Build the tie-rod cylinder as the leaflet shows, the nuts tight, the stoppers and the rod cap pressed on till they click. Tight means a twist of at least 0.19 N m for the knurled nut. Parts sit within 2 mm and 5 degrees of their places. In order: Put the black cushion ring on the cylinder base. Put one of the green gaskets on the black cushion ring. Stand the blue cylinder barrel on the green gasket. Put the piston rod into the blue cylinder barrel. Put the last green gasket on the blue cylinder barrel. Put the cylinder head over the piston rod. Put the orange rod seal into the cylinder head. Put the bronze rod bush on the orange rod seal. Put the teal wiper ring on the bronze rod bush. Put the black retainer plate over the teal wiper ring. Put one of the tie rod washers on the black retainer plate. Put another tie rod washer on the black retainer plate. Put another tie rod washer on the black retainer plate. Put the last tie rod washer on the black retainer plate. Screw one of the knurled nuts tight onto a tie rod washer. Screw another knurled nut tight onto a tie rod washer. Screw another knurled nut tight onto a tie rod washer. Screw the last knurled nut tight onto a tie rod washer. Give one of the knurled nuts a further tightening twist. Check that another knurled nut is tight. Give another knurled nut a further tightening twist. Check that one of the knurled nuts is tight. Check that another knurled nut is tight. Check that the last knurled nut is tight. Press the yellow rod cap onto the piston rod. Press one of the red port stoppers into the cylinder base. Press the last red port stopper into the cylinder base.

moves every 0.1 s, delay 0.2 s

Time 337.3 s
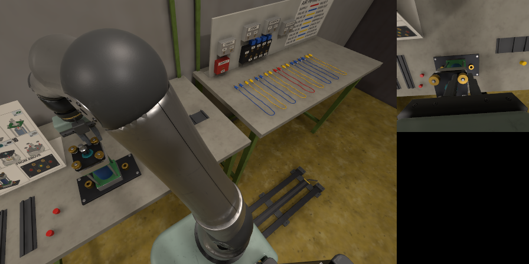C551 R413617340500600500584500555037e481523291

R500497500500496500500
R500492500500488500500
R501488500500482500500
R502487500500480500500
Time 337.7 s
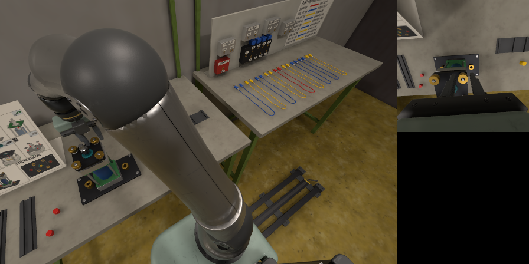C551 R413617340500600500582500557033e482523291

R508489498500481500500
R519493495500481500500
R524495485501481500500
R521498472501481500500
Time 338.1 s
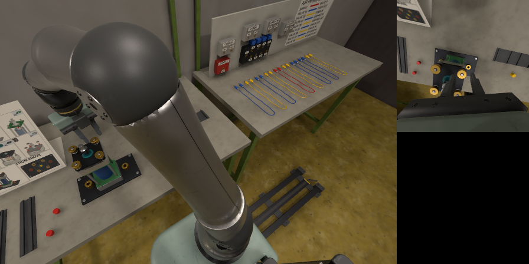C551 R415612339500600500563500577033e485521291

R512501467500480500500
R502502473500481500500
R497505483500481499500
R497509494500481499500
